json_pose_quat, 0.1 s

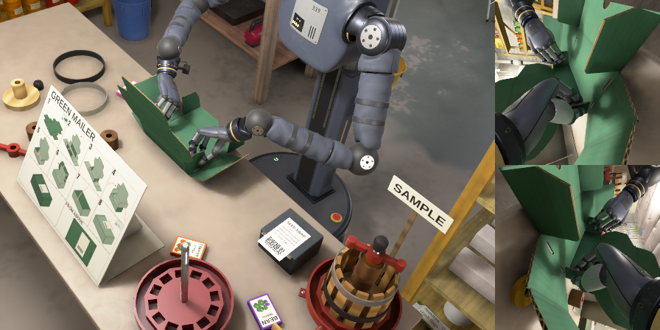R 549 -142 41, 71 5 -71, -7 100 -1, 2, tips 13 36 124, 17 53 125, 4 54 125, -13 53 120, -28 51 109. L 532 71 40, 63 6 -78, -11 99 0, 0, tips 16 -40 124, 24 -51 125, 4 -53 125, -12 -53 122, -26 -54 109. Base. Camera 1146 917 1140, -47 -50 -73, -79 61 10
{"right": {"position": [0.549, -0.142, 0.041], "rotation": [0.383, -0.035, 0.923, 0.010], "gripper": 0.002, "thumb": [0.013, 0.036, 0.124], "index": [0.017, 0.053, 0.125], "middle": [0.004, 0.054, 0.125], "ring": [-0.013, 0.053, 0.120], "little": [-0.028, 0.051, 0.109]}, "left": {"position": [0.532, 0.071, 0.040], "rotation": [0.334, -0.051, 0.941, 0.017], "gripper": 0.000, "thumb": [0.016, -0.040, 0.124], "index": [0.024, -0.051, 0.125], "middle": [0.004, -0.053, 0.125], "ring": [-0.012, -0.053, 0.122], "little": [-0.026, -0.054, 0.109]}, "base": [0.000, 0.000, 0.000]}

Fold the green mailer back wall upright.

{"right": {"position": [0.550, -0.141, 0.040], "rotation": [0.382, -0.034, 0.924, 0.011], "gripper": 0.014, "thumb": [0.014, 0.030, 0.124], "index": [0.017, 0.061, 0.125], "middle": [0.004, 0.062, 0.125], "ring": [-0.013, 0.062, 0.121], "little": [-0.028, 0.064, 0.110]}, "left": {"position": [0.533, 0.072, 0.035], "rotation": [0.330, -0.052, 0.942, 0.018], "thumb": [0.019, -0.071, 0.109], "index": [0.020, -0.034, 0.116], "middle": [0.005, -0.046, 0.121], "ring": [-0.012, -0.050, 0.120], "little": [-0.025, -0.052, 0.108]}}
